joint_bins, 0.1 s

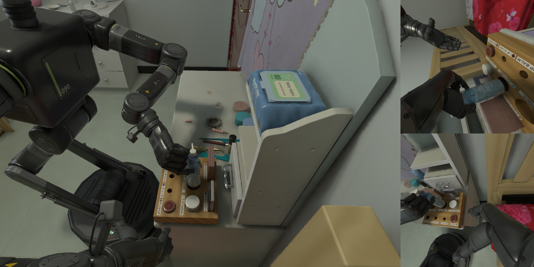R joints 104 77 -105 89 -53 66 -158, 446 -351 164, -41 67 -62, 87 7 -49, 96, tips 15 -12 123, 21 106 124, 4 106 125, -13 107 122, -28 104 102. L joints 79 4 -92 102 9 -69 9, 509 -153 149, 85 15 -50, -17 99 0, 22, tips 15 -20 124, 16 -70 125, 7 -45 63, -11 -42 56, -22 -42 51. Torso joints 233. Base. Camera 608 -510 639, -14 69 -71, 98 20 0

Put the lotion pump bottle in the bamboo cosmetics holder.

128 128 128 128 128 128 128 255 128 128 128 128 128 128 128 128 128 128 128 128 128 128 128 128 127 128 127 128 128 128 19 128 128 128 128 128 128 128 128 128 128 128 128 128 128 128 128 128 128 128
